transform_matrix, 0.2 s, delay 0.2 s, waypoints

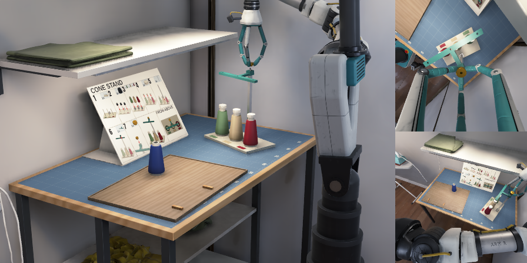R 493 -601 311, 0 1 -100, 8 -100 -1, 21, tips 0 -17 199, 15 9 199, -14 8 199. Camera -316 1637 772, 40 -87 -30, -91 -42 0
matrix: 0.997 0.079 -0.001 0.493 0.079 -0.997 0.013 -0.601 0.000 -0.013 -1.000 0.311; gripper: 0.021; thumb: 0.000 -0.017 0.199; index: 0.015 0.009 0.199; middle: -0.014 0.008 0.199

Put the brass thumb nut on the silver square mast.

matrix: 0.997 0.082 0.001 0.492 0.082 -0.997 0.007 -0.604 0.001 -0.007 -1.000 0.310; gripper: 0.007; thumb: 0.000 -0.005 0.195; index: -0.003 0.002 0.193; middle: 0.004 -0.002 0.192
